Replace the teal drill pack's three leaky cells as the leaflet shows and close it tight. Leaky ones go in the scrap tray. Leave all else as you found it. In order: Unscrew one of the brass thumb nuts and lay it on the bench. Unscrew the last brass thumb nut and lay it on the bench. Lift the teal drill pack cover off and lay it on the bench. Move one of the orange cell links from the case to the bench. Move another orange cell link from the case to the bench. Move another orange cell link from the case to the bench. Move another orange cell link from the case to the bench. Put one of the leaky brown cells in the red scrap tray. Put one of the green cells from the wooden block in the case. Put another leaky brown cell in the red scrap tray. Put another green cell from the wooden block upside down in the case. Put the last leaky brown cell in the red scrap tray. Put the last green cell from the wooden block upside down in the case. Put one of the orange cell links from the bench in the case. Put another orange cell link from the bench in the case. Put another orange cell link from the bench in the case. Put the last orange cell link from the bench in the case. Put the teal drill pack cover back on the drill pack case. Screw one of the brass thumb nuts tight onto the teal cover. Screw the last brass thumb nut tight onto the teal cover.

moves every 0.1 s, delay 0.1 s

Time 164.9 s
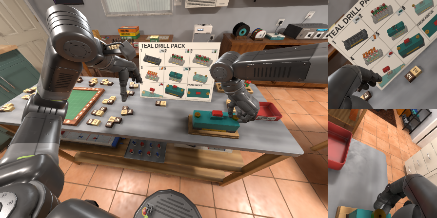C547 R571593318500600500588500452019t515528624i524562626m506562626r490540566l479539559e590519270 L468566334500600499468499405096t515512623i521394624m504394625r487393622l472396602e401568311 E518540

R500499499501457500500t501515495i499494497m500493496r500500497l500500497e515489483
R501499499500449500500t501516495i499492497m500491496
R501499499500447500500t500516495i499491497m500491496r500500497l501500497
R501498499500448500500m500491497r500500497e529495472
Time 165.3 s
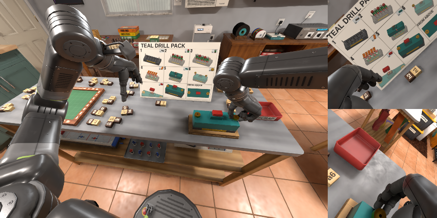C547 R571593318500600500600500506016t516531624i524562625m506561625r490540563l479539557e597516262 L468566334500600499468499405096t515512623i521394624m504394625r487393622l472396602e401568311 E518540

R501498499501448500500l501501498
R500498498501447500500r500500497l500500498
R500499498500447500500e537510464
R500499498500448500500r500501497l500500498
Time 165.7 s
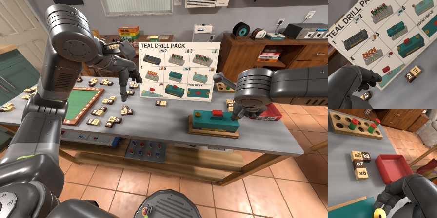C547 R571593318500600500574500568016t516530624i524561625m506561625r490540560l479540554e610517250 L468566335500600499468499405096t515512623i521394624m504394625r487393622l472396602e401568311 E518540

R500499499500448500500e534516462
R500499498501448500500
R500499498501449500500r500501498l500501499
R501499498500452501500e519518476
